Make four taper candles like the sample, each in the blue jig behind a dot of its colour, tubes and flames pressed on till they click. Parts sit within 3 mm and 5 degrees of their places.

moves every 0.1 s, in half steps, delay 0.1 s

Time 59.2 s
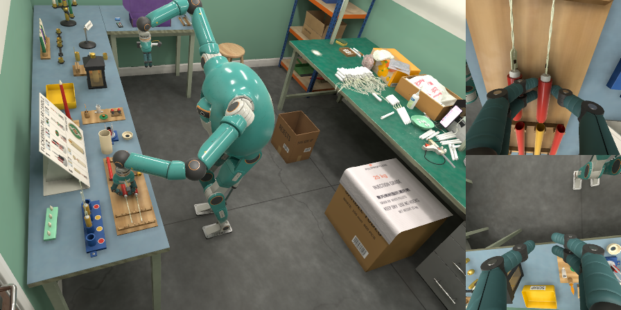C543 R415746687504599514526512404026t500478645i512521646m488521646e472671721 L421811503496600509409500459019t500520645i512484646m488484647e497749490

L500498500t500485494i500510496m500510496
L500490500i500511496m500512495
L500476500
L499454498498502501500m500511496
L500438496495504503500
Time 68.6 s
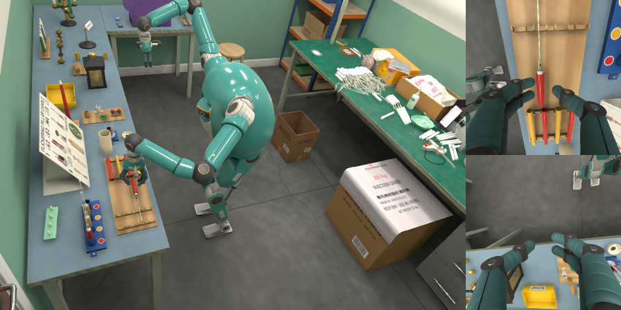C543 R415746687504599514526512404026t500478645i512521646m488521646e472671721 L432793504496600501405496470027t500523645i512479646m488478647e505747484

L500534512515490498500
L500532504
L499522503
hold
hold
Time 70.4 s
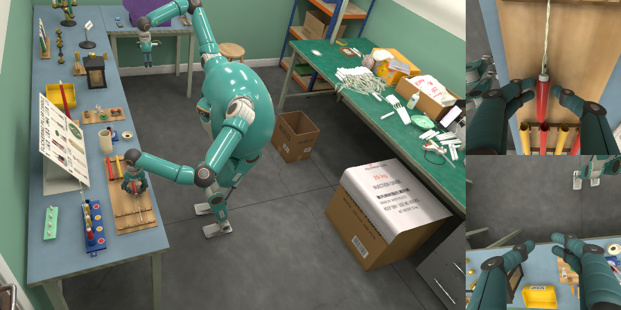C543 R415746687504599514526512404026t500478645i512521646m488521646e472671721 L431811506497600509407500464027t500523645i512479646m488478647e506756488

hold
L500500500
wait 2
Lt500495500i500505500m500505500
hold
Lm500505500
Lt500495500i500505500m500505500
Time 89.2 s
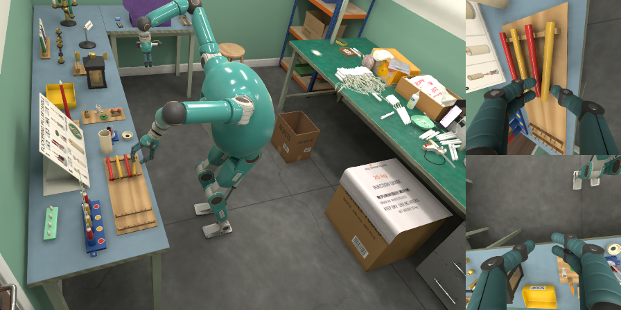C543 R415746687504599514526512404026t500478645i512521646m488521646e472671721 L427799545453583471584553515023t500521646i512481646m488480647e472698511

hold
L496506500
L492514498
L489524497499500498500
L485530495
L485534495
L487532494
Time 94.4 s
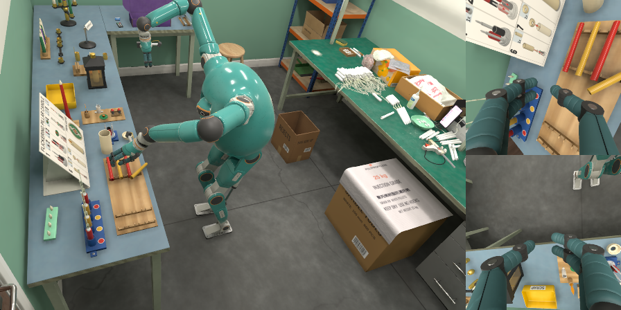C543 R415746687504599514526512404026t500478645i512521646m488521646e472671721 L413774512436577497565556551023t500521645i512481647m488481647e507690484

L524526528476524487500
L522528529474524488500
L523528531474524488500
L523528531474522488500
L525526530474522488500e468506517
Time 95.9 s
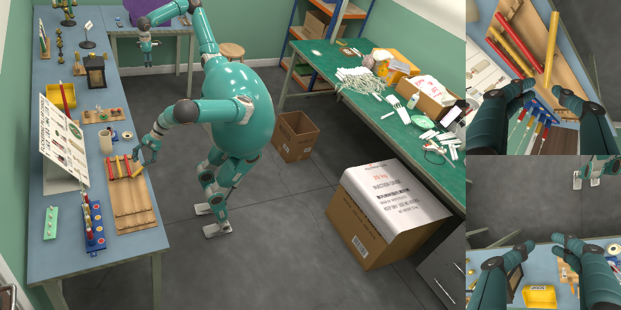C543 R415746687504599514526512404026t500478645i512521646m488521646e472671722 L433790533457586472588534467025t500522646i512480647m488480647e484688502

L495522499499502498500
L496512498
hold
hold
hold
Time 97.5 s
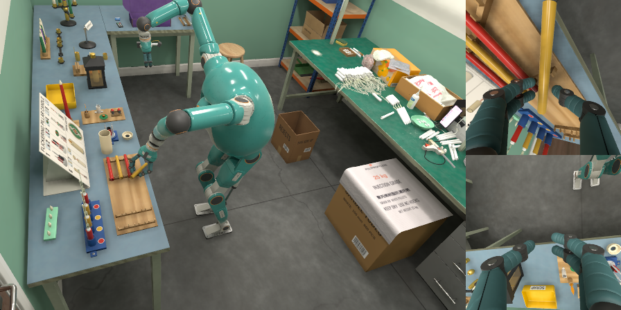C543 R415746687504599514526512404026t500478645i512521646m488521646e472671721 L428807532457586473588533465025t500522645i512480647m488480647e477701503

hold
L500500500
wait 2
Lt500495500i500505500m500505500
hold
Lt500495500i500505500m500505500
Lt500495500i500506500m500505500
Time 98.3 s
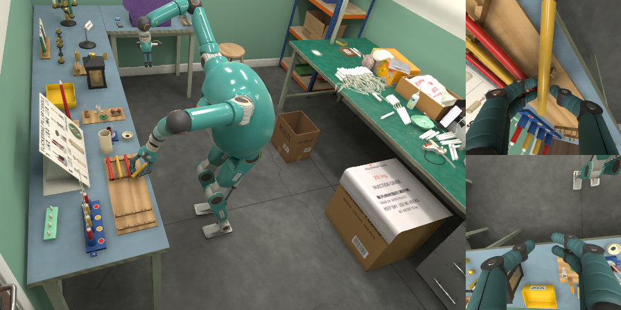C543 R415746687504599514526512404026t500478645i512521646m488521646e472671721 L428807531457586473588533465018t500518645i512483647m488483647e477702503

Lt500495500i500505500m500505500
Lt500500499i500501500m500502500
Lt500494497i500505498m500504498
Lt500488495i500509496m500509496
Lt500483493i500513494m500512495
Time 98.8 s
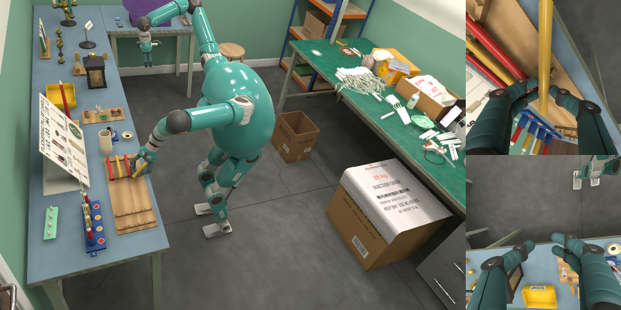C543 R415746687504599514526512404026t500478645i512521646m488521646e472671721 L428807531457586473588533465013t500516645i512486647m488486647e477702503

hold
Lm500512495
hold
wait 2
L500490500
L500476500
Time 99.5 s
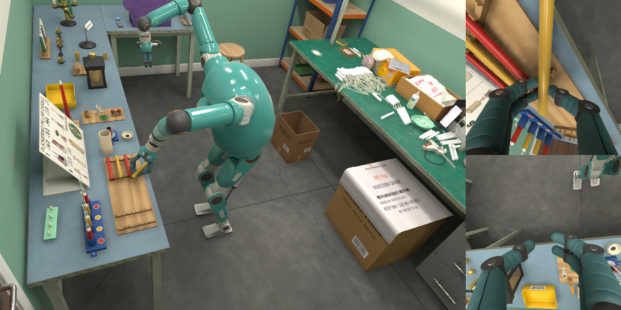C543 R415746687504599514526512404026t500478645i512521646m488521646e472671721 L428807531457586473588533465011t500515645i512486646m488486646e477702503

L496456498
L491446493
L474446480
L457456467e514464501
L445466458
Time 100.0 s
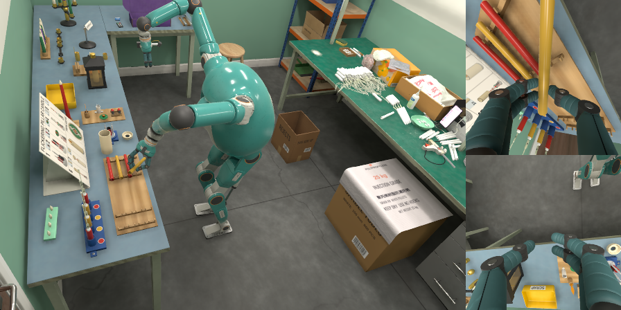C543 R415746687504599514526512404026t500478645i512521646m488521646e472671721 L426796530457586473588533465011t500515645i512487646m488486646e481694502

L446474460
L460482468
L474488480
L488494491
L496498498
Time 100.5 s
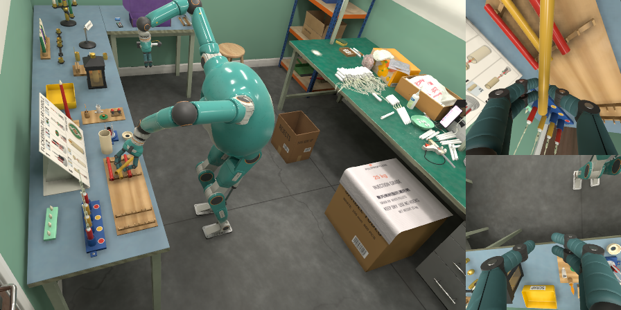C543 R415746687504599514526512404026t500478645i512521646m488521646e472671721 L414790521457586473588533466011t500515645i512487646m488486646e483690502

hold
hold
L500500500
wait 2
L500490500
L500478500
L500456500
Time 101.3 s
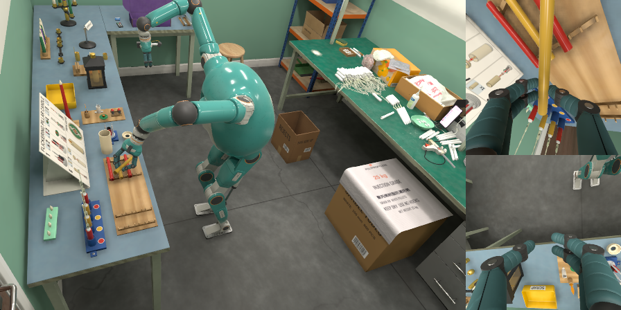C543 R415746687504599514526512404026t500478645i512521646m488521646e472671721 L414788520457586473588533466011t500515645i512487646m488486646e483689502

L499442498503498501500
L491442493513492506500
L485456486522486513500
L482472481528482516500
L480480482528482516500
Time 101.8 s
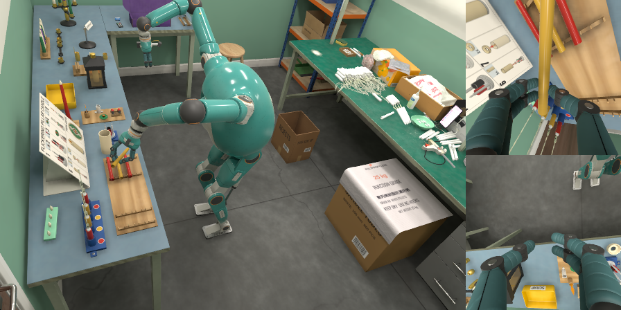C543 R415746687504599514526512404026t500478645i512521646m488521646e472671721 L411775518453586481588543479011t500515645i512487646m488486646e492684496

L480484482528482516500
L481484484528482516500e526508477
L483486482528482516500e525506480
L482486481529482518500
L483484480529482518500
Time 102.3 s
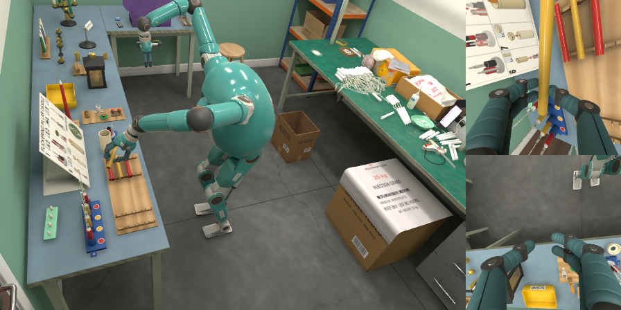C543 R415747687504599514526512404026t500478645i512521646m488521646e472671722 L406771514444582492582557504011t500515645i512487646m488486646e497686491

L484480477528482516500
L485480474528482516500
L488482472528482516500
L490478468529482518500
L493478465529482518500
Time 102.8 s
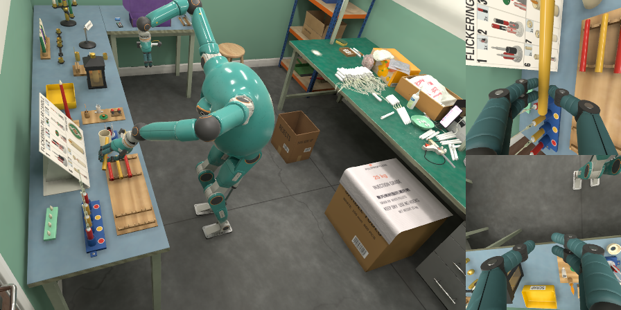C543 R415746687504599514526512404026t500478645i512521646m488521646e472672722 L402766508432573503570564533011t500515645i512487646m488486646e505690485

L495476464528482516500
L496474463528482516500
L499472459528482516500
L501472455526482517500
L500470453527482519500
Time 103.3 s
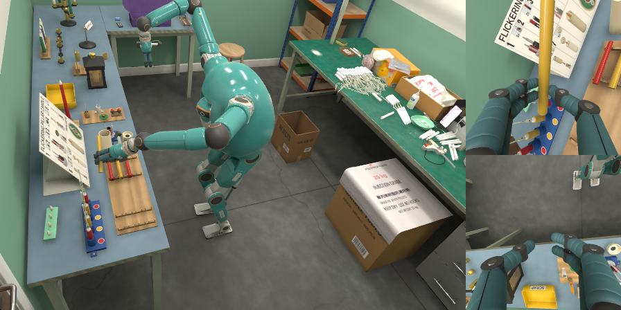C543 R415746687504599514526512404026t500478645i512521646m488521646e472672722 L401759497421561508552561560011t500515645i512487646m488486646e514694480

L501472451529482518500
L504470449528482516500
L505466446528482516500
L507466445528482516500
L508466444527482519500
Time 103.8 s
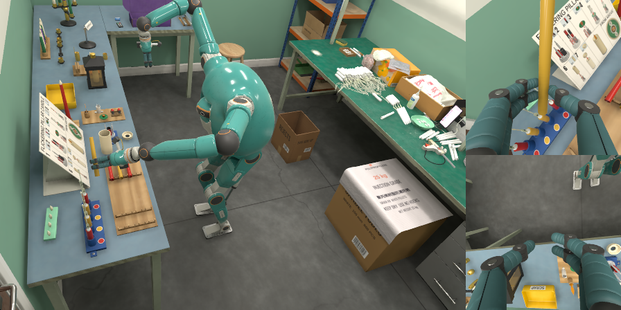C543 R415746687504599514526512404026t500478645i512521646m488521646e472672722 L402750484411545507531549582011t500515645i512487646m488486646e523698477

L509466441527482519500
L508464439528482516500
L508462439528482516500
L509462441528482516500
Re498500501 L511466440528482516500e520516495
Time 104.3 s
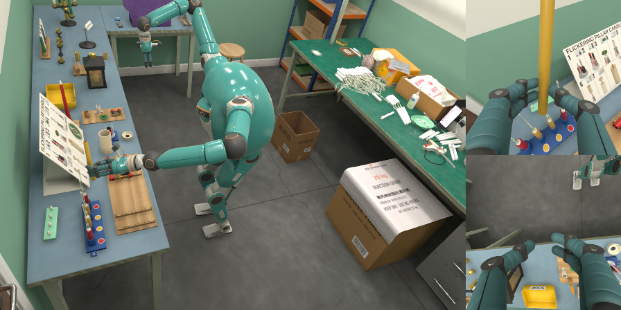C543 R415746687504599514526512404026t500478645i512521646m488521646e472671722 L404740468405530501510529595011t500515645i512487646m488487646e530700475

L509466441526482517500
L508468439526482517500
L502466445526482517500
L485484455522486513500
L467502468512492509500
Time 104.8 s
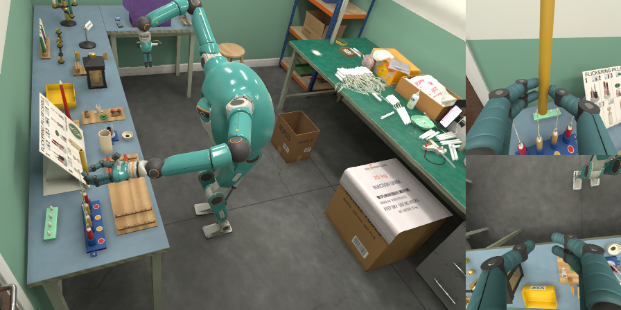C543 R415746687504599514526512404026t500478645i512521646m488521646e472672722 L406731453402516491492504600011t500515645i512487646m488487646e534703474

L466512483507496503500
L476510491
L487504498
hold
L500500500
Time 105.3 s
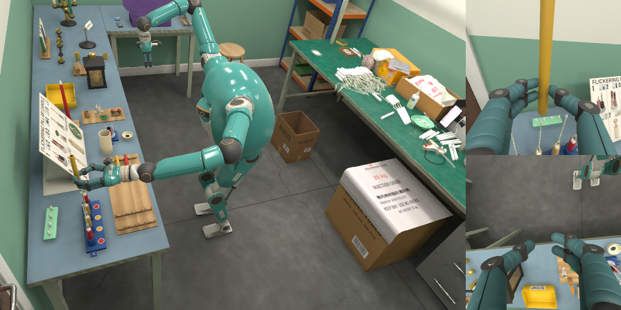C543 R415746687504599514526512404026t500478645i512521646m488521646e472672722 L399733450402514489489500599011t500515645i512487646m488487646e527706474

hold
hold
hold
L500510500497500499500t500478489i500517493m500518492
L502520499t500475487i500520491m500521490
L503530501497500499500
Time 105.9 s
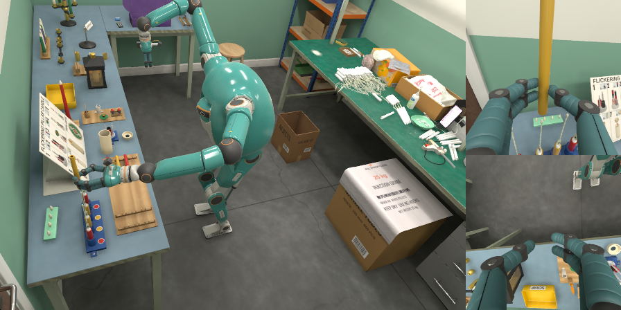C543 R415746687504599514526512404026t500478645i512521646m488521646e472672722 L399734450402514489489501599011t500514645i512487646m488487646e526706474

L503538501496500500500t500475487
L501544502
L500550500
L500562500
L500574500e478524502
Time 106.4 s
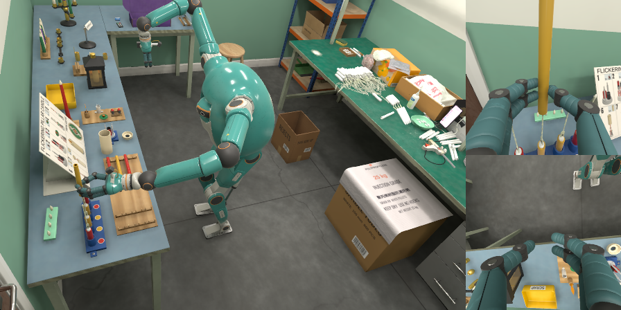C543 R415746687504599514526512404026t500478645i512521646m488521646e472672722 L400745450402514489489503599010t500514645i512487646m488487646e525710474

L499582498
L497584499
L500582500
L502570499
L502550499
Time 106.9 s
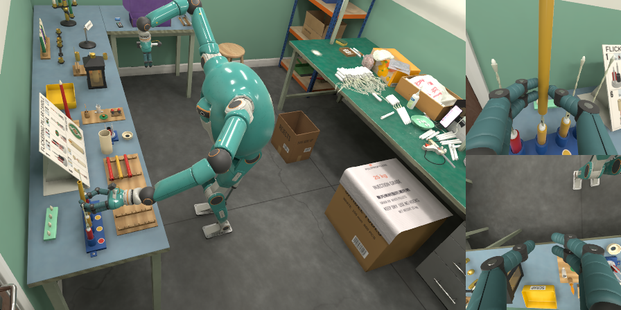C543 R415746687504599514526512404026t500478645i512521646m488521646e472672722 L400767450402514489489503599010t500514645i512487646m488487646e519719475

L500530500499498498500
L500512500
L500504500
hold
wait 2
L498506501502500499500
